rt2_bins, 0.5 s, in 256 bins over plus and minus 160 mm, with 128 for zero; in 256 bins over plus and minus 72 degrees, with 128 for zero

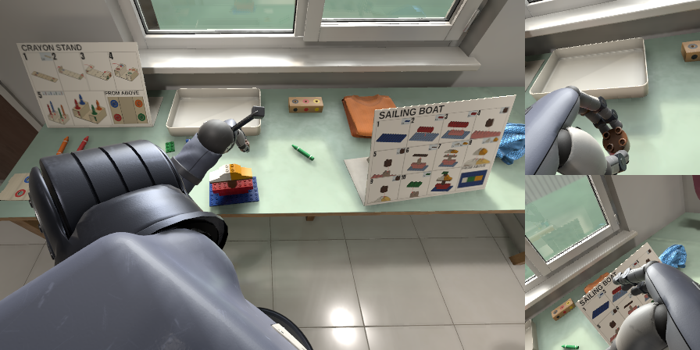R 500 -46 1236, 4 85 -53, 100 -2 3, 96, tips 15 -12 123, 21 106 124, 4 106 125, -13 107 122, -28 104 102. L 386 464 911, 39 -11 -92, -31 -95 -2, 24, tips 16 -30 123, 24 -68 125, 6 -69 125, -10 -43 56, -22 -42 51. Base. Head 49 54. Camera 98 55 1455, 38 44 -81, 75 -66 0

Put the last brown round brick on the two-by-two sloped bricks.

0 128 128 128 128 128 128 0 128 128 128 128 128 128 128 128 128 128 128 128 128 128 128 74 112 125 129 128 104 231 128 128 128 128 128 128 128 128 128 128 128 128 128 128 128 128 128 128 128 128
